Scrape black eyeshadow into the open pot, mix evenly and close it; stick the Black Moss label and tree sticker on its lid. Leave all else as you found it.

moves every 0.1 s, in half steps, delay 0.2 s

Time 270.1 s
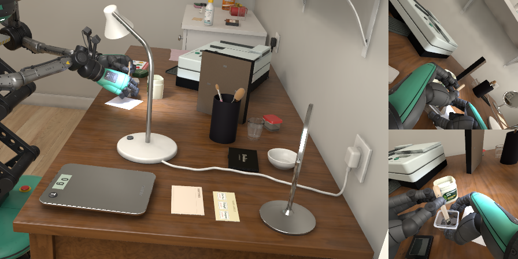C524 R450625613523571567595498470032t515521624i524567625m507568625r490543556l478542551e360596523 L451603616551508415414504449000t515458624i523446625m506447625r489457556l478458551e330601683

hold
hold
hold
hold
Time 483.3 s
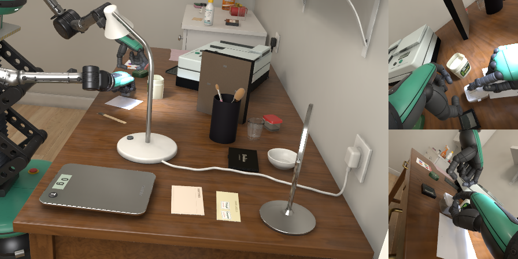C524 R449627604524586545541449576000t533578595i529611620m505540564r490537559l478538555e348594553 L454608626505599489400506507017t517476606i517430608m507457574r490460566l478461559e379589699

hold
Ri498486504
hold
hold
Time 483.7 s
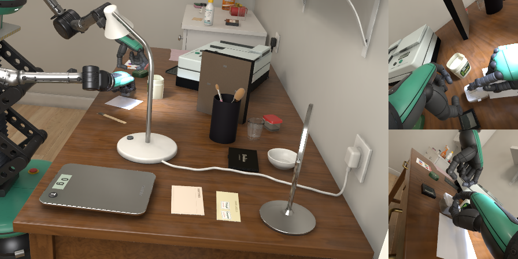C524 R449627604524586545541449576000t533578595i529610621m505540564r490537559l478538555e348594553 L454608626505599489400506507017t517476606i517430608m507457574r490460566l478461559e379589699

Ri499486504
hold
hold
Ri499486505
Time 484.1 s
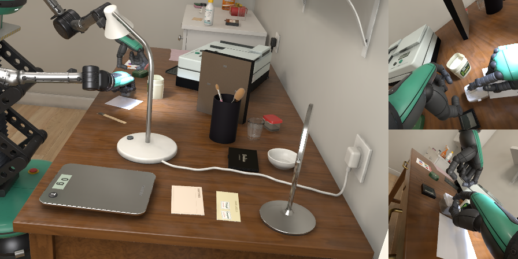C524 R449627604524586545540449576000t533578595i529610621m505540564r490537559l478538555e348594553 L454608626505599489400506507017t517476606i517430608m507457574r490460566l478461559e379589699

hold
hold
Ri499487504
Ri499488504
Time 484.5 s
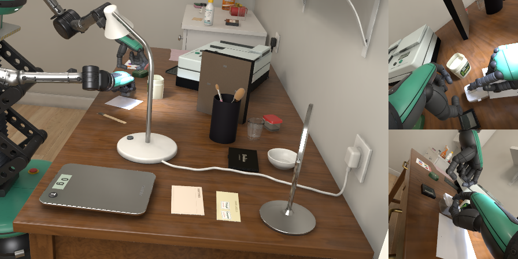C524 R449627604524586545540448576000t533578595i529610622m505540564r490537559l478538555e348594553 L454608626505599489400506507017t517476606i517430608m507457574r490460566l478461559e379589699

hold
Ri499487503
Ri498486503
hold
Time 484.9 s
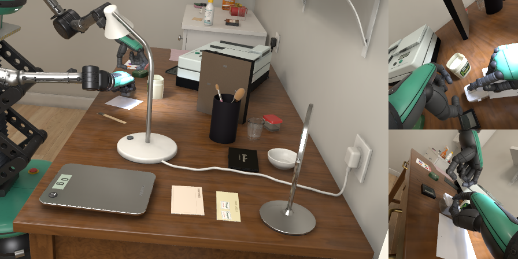C524 R449627604524586545540448576000t533578595i529610622m505540564r490537559l478538555e348594553 L454608626505599489400506507017t517476606i517430608m507457574r490460566l478461559e379589699

Ri499488503
hold
hold
hold
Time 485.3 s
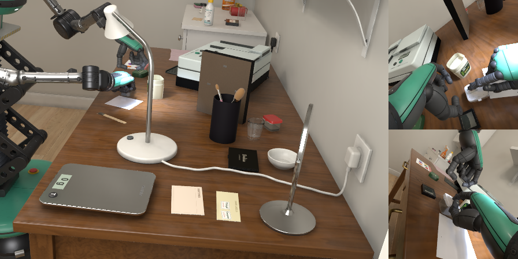C524 R449627604524586545540448576000t533578595i529609621m505540564r490537559l478538555e348594553 L454608626505599489400506507017t517476606i517430608m507457574r490460566l478461559e379589699

hold
Ri499488504
hold
hold
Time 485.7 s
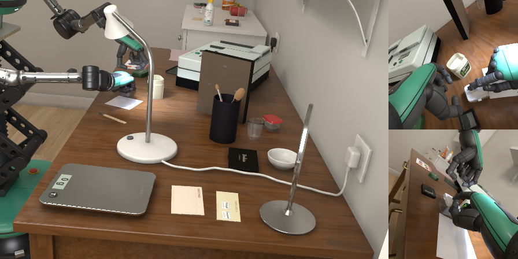C524 R449627604524586545540448576000t533578595i529610621m505540564r490537559l478538555e348594553 L454608626505599489400506507017t517476606i517430608m507457574r490460566l478461559e379589699

hold
hold
hold
hold
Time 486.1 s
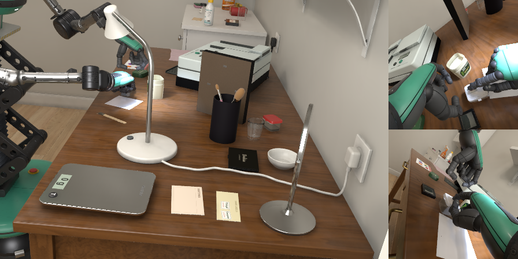C524 R449627604524586545540448576000t533578595i529610621m505540564r490537559l478538555e348594553 L454608626505599489400506507017t517476606i517430608m507457574r490460566l478461559e379589699

hold
hold
R498506499 L497498545e495498548
R498500499 L490498589e482502584
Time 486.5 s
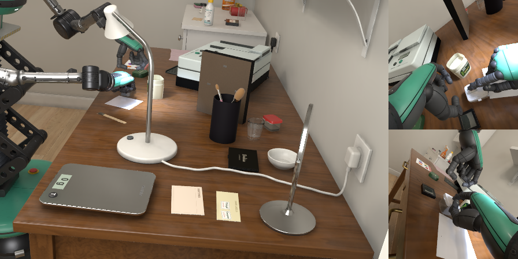C524 R449627604524586545540448576000t533578595i529610621m505540564r490537559l478538555e348594553 L454608626505599489400506507017t517476606i517430608m507457574r490460566l478461559e379589699

R499496502i499488503 L487498608e469504590
R498490503 L488498606e465500586
R490472513 L490498605
R484454528i499494501 L491500603
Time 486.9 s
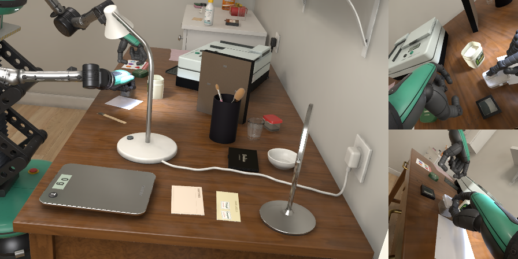C524 R449626604524586545541449576000t533578595i528605623m505540564r490537559l478538555e348594552 L452608644506599489400506507017t517476606i517430608m507457574r490460566l478460559e375589713

R485458558i501505499 L491504603
R489474584i501510498 L491508603
R494486598i501510497 L496510599501502503500
R497490602i500506498 L499512594502504504500
